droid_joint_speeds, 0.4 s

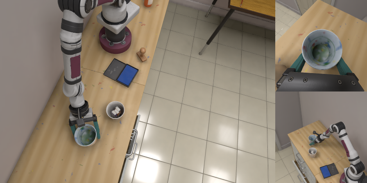R joints 72 51 104 -62 -22 -133, 229 -475 22, 45 -40 -80, -67 -74 -1, 73. Camera 399 -473 796, -15 35 -92, 81 58 9

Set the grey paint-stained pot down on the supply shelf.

[0.00, 0.00, 0.00, 0.01, 0.01, -0.01, 0.00]
